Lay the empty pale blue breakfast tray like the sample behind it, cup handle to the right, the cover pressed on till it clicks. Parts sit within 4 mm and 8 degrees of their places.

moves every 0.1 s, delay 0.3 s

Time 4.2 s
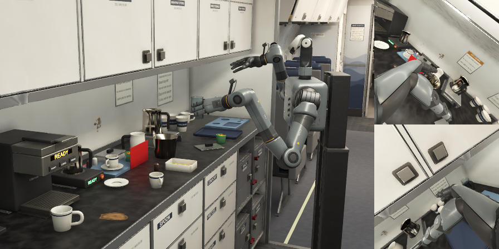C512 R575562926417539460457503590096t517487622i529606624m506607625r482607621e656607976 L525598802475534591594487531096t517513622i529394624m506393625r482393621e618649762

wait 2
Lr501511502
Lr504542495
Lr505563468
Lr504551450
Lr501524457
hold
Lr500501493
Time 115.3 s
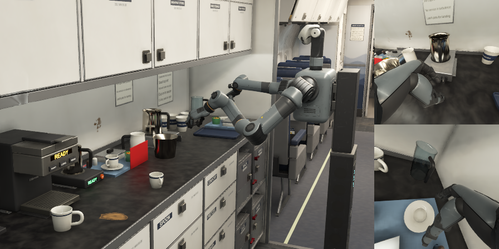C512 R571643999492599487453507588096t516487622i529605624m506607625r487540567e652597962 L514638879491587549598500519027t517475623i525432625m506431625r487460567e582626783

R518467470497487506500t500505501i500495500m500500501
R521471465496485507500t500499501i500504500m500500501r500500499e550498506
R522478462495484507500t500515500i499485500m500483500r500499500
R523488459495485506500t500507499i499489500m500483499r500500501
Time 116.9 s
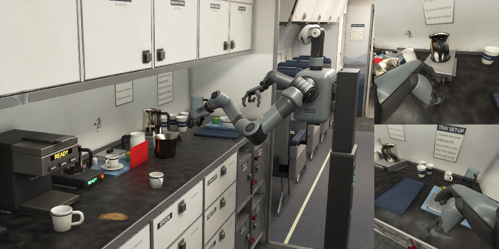C512 R604626982485589456406501535071t516503623i528590625m506591625r487540567e710608955 L514638879491587549598500519027t517475623i525432625m506431625r487460567e582626783

hold
B500500501
B498500507
B494500520
R500500499 B490500537
R500499497 L501499497 B487499552
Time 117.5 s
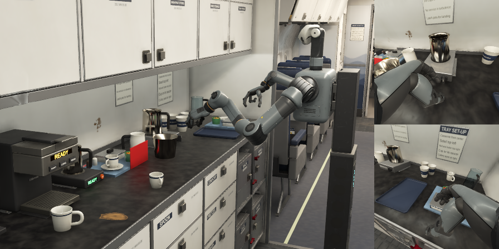C512 R604626981485588456406502535071t516503623i528590625m506591625r487540567e711608955 L514638879491587549598500519027t517475623i525432625m506431625r487460567e583626783

R499498497 L500499496 B484499562
B481499569
R500500499 L500500499 B480499574
R501500500 B480498577
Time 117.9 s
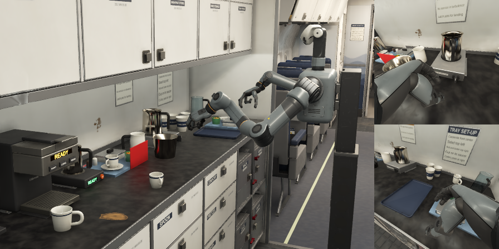C512 R593626970490588454403502524071t516503623i528590625m506591625r487540567e700608957 L515638859485587548595500530027t517475623i525432625m506431625r487460567e596626769

B480498576
L500500499 B481498571
B483499562
B485499552
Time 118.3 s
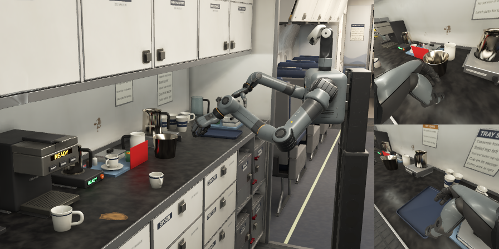C512 R574626947500588453400502502071t516503623i528590625m506591625r487540567e681608957 L522638821475587543587500550027t517475623i525432625m506431625r487460567e621626751

L500500502 B489499539
R500501502 B493499526
R500501502 L499500502 B497500511
R500501502 L498501502 B502500506
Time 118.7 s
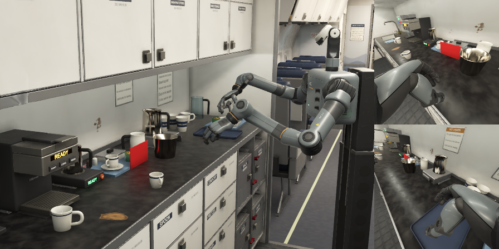C512 R563626925509588454401502485071t516503623i528590625m506591625r487540567e668608954 L534638792468587539577500564027t517475623i525432625m506431625r487460567e642626741

B508500511
L499500501 B515500524
R497501498 L498501498 B521500536
B527501547
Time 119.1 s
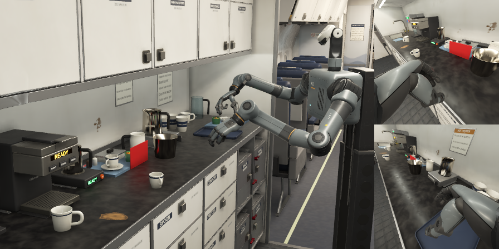C512 R561626920510588454402501481071t516503623i528590625m506591625r487540567e664608953 L537637787466587537574500567027t517475623i525432625m506431625r487460567e644626740

R497500497 B532501555
L500501498 B536502562
B540502567
R500500499 B544503573
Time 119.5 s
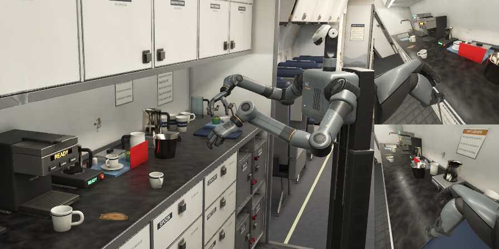C512 R542626903515588456405501470071t516503623i528590625m506591625r487540567e638608946 L533637768463587533566500575027t517475623i525432625m506431625r487460567e646626732

R500500498 L500500498 B547503577
R499500497 B549504582
B550504583
R501499498500499500500 B550504583
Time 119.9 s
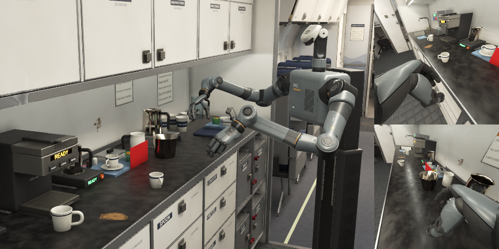C512 R515626867524588459412501452071t516503623i528590625m506591625r487540567e599608927 L533637733457587525550500587027t517475623i525432625m506431625r487460567e651626719

B550504580
R502499501500500500500 B548504579
B546504575
B543503569
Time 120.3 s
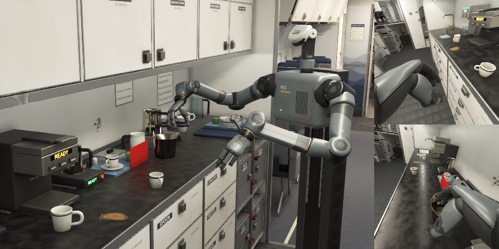C512 R491626816534588467427502431071t516503623i528590625m506591625r487540567e558608895 L542638690452587514527500596027t517475623i525432625m506431625r487460567e659626707

B539503561
B535503555
R501499502 L500499502 B530502547
B525502537
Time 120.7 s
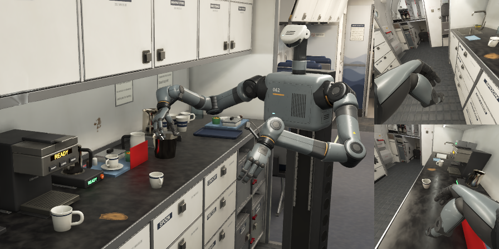C512 R481626767540588475444502417071t516503623i528590625m506591625r487540567e530608860 L558638655450587503506499600027t517475623i525432625m506431625r487460567e669626697

R500499502 B518501527
R500499503 B512501519
L500498503 B506501509
R500499504
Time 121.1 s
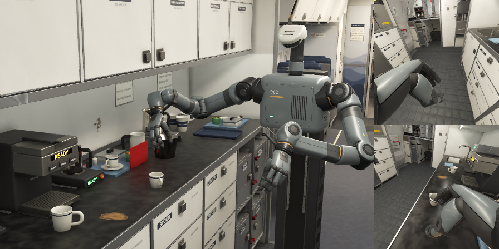C512 R481626735543588481456502410071t516503623i528590625m506591625r487540567e518608838 L572638635450587497492499600027t517475623i525432625m506431625r487460567e675626693

hold
hold
hold
hold
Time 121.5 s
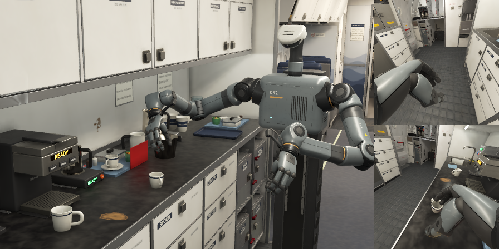C512 R481626731543588482458502409071t516503623i528590625m506591625r487540567e516608835 L574638633450587495490500599027t517475623i525432625m506431625r487460567e676626692

hold
hold
hold
hold
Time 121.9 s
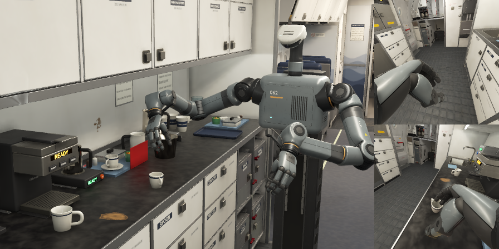C512 R481626731543588482458502409071t516503623i528590625m506591625r487540567e516608835 L575638632450587495489500599027t517475623i525432625m506431625r487460567e676626692

R491506492499497499500 B500500500
R482513483499495497500
R473518475498493496500
R468521471498491496500
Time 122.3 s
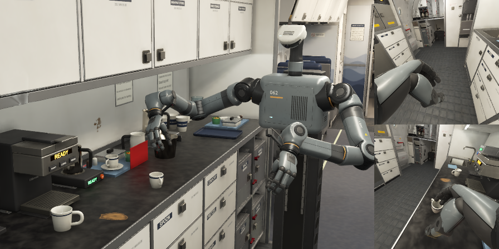C512 R481626731544588482458502409071t516503623i528590625m506591625r487540567e515608833 L575638633450587495489500599027t517475623i525432625m506431625r487460567e676626692

R468522471497491496500
R471521473497492496500
R478516478498493497500
R484511484499495499500
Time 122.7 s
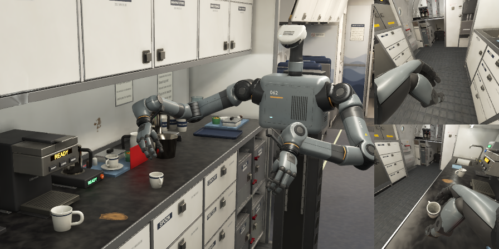C512 R469634720551585485470502405071t516503623i528590625m506591625r487540567e508609814 L575638632450587495489500599027t517475623i525432625m506431625r487460567e676626692

R491506492500498500500
hold
hold
hold
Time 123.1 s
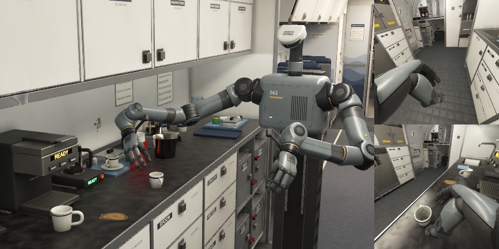C512 R461640711556582488479500402071t516503623i528590625m506591625r487540567e505607797 L575638632450587495489500599027t517475623i525432625m506431625r487460567e676626692

hold
hold
R509505496500497500500
R518510492500494500500
